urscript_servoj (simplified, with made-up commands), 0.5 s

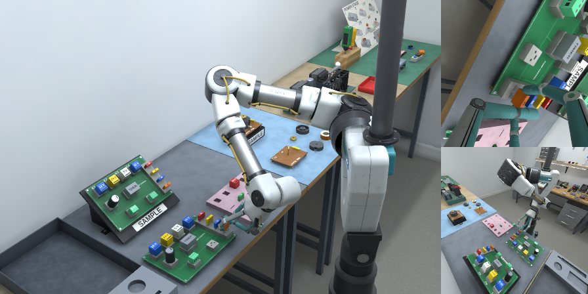R joints 108 7 -126 133 -119 93 -20, 391 -108 51, 56 -32 -76, 66 -38 65, 39, tips 0 34 175, 18 11 200, -19 11 200. Torso joints 328. Base. Camera 267 1154 1118, 10 -85 -52, -99 -10 -2
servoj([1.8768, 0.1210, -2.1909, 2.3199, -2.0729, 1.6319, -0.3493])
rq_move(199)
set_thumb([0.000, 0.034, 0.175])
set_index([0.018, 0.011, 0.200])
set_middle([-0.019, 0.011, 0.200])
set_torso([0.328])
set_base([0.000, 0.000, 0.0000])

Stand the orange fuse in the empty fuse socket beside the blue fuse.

servoj([1.9035, 0.2019, -2.1777, 2.3237, -2.0515, 1.5437, -0.4288])
rq_move(220)
set_index([0.006, 0.009, 0.197])
set_middle([-0.007, 0.008, 0.198])
set_base([0.000, 0.000, -0.0001])
